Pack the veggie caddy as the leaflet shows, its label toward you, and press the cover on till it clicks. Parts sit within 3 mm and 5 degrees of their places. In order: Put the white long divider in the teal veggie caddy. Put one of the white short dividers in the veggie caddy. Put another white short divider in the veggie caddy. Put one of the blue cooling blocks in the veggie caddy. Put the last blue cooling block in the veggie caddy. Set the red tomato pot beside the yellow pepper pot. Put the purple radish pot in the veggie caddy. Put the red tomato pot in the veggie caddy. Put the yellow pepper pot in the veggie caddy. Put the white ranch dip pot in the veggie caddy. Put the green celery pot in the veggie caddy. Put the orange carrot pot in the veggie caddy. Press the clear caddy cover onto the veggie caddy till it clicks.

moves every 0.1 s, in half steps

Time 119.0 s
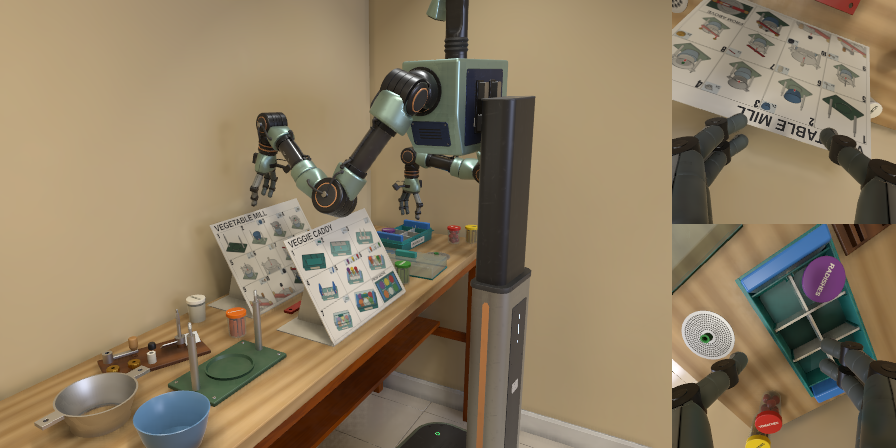C515 R581630769500600501460499592071t500455645i512544647m488544647e640578718 L444584657478595522465513407071t500544645i512456647m488456647e501573591

B499471427
B500473432
B500477442
B500482456
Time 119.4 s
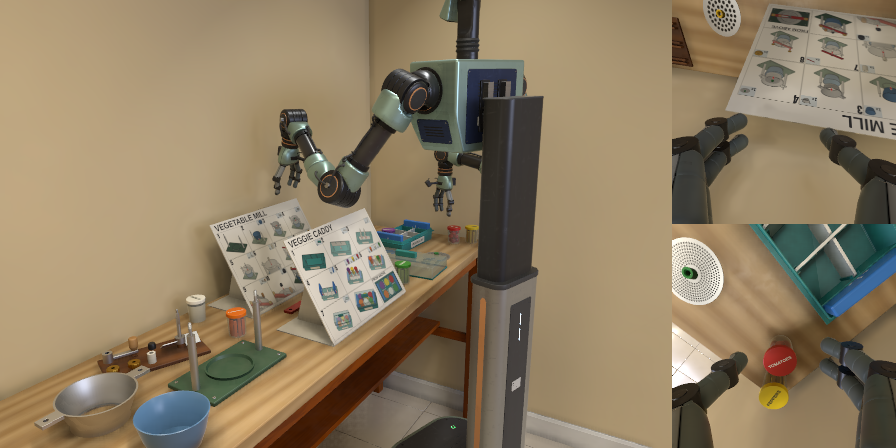C515 R614630778500600501477499597071t500455645i512544647m488544647e664578717 L460583692482595525449513415071t500544645i512456647m488456647e503574619

B500487469
B501494485
hold
hold
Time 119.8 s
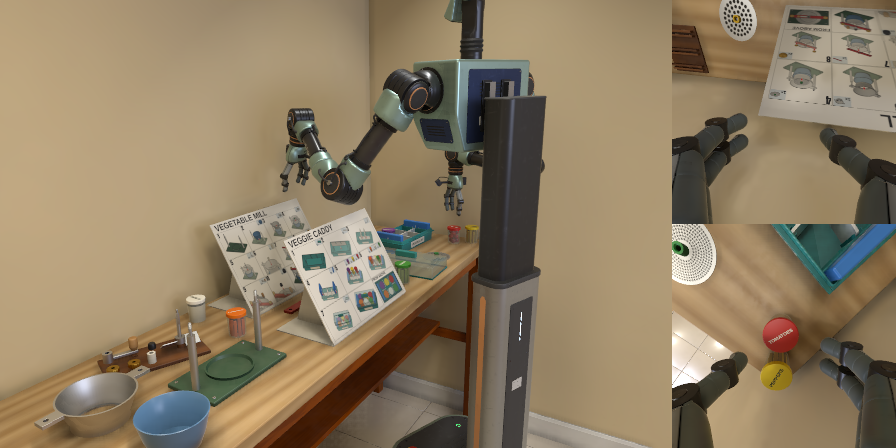C515 R622629779500600501481499598071t500455645i512544647m488544647e671578715 L464584700483595526445513417071t500544645i512456647m488456647e505573627

hold
hold
hold
hold
